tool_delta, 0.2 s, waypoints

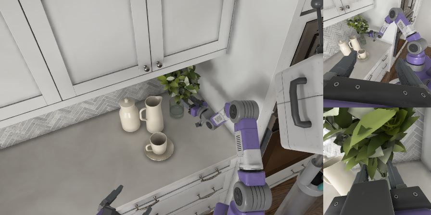R 95 1095 1076, -58 7 81, 82 10 57, 46. L -114 767 343, 44 36 82, 80 25 -54, 94. Camera 1304, -3 73 68, 100 4 0

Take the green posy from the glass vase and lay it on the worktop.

R520497493502500499491 L500500500
